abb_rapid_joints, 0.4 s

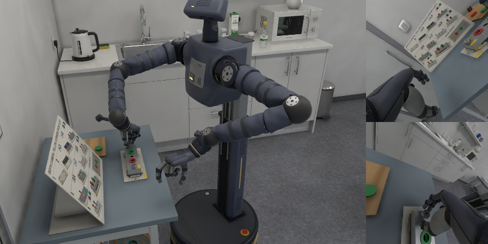R joints 80 10 -105 77 -81 105 26, 448 -80 67, 0 -1 -100, -73 -69 0, 27, tips 15 26 124, 24 68 125, 6 68 125, -10 40 66, -21 39 60. L joints 21 91 -56 133 1 -34 69, 439 329 122, 34 10 -94, -89 36 -29, 66, tips 15 -6 125, 24 -87 125, 7 -87 125, -10 -40 66, -21 -39 59. Torso joints 745. Base. Camera 873 1213 897, -43 -77 -48, -87 50 -2
T_ROB_R: MoveAbsJ [79.9,10.1,-105.2,77.2,-80.6,105.2,25.6], vmax, fine, tool0;
T_ROB_R: g_MoveTo 26.7;
T_ROB_R: Set_thumb [14.6,26.1,123.9];
T_ROB_R: Set_index [23.9,68.0,125.1];
T_ROB_R: Set_middle [6.3,67.7,125.0];
T_ROB_R: Set_ring [-9.8,40.5,65.9];
T_ROB_R: Set_little [-21.3,39.1,59.6];
T_ROB_L: MoveAbsJ [20.9,90.6,-55.6,132.7,1.2,-34.3,69.2], vmax, fine, tool0;
T_ROB_L: g_MoveTo 65.7;
T_ROB_L: Set_thumb [15.3,-6.1,124.5];
T_ROB_L: Set_index [24.1,-86.8,125.4];
T_ROB_L: Set_middle [6.9,-86.8,125.4];
T_ROB_L: Set_ring [-9.8,-40.1,65.6];
T_ROB_L: Set_little [-21.2,-38.7,59.4];
Set_torso [744.8];
Set_base [0.0,0.0,0.0];

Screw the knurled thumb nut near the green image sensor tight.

T_ROB_R: MoveAbsJ [79.7,10.2,-105.0,77.0,-80.5,105.1,26.0], vmax, fine, tool0;
T_ROB_R: g_MoveTo 19.2;
T_ROB_R: Set_thumb [14.6,29.6,123.9];
T_ROB_R: Set_index [23.9,64.5,125.1];
T_ROB_R: Set_middle [6.2,65.6,125.1];
T_ROB_R: Set_ring [-9.8,40.5,65.5];
T_ROB_R: Set_little [-21.5,39.5,59.4];
T_ROB_L: MoveAbsJ [20.9,90.5,-55.5,132.6,1.3,-34.3,69.1], vmax, fine, tool0;
T_ROB_L: g_MoveTo 65.8;
T_ROB_L: Set_thumb [15.4,-6.4,124.5];
T_ROB_L: Set_index [24.0,-86.2,125.3];
T_ROB_L: Set_middle [6.8,-87.0,125.4];
T_ROB_L: Set_ring [-9.8,-40.2,65.8];
T_ROB_L: Set_little [-20.9,-38.7,59.5];
